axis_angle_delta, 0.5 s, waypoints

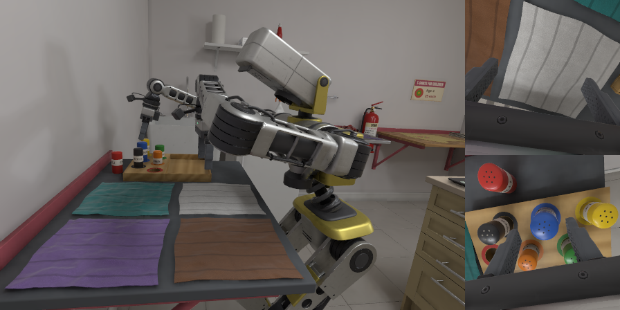R 532 -424 140, 26 -2 -97, -6 -100 0, 60. L 341 -17 149, 0 0 -100, 0 -100 0, 110. Base. Camera 480 744 363, -27 -93 -25, -96 26 6

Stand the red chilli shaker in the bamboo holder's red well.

right position: 2.3 1.5 0.1
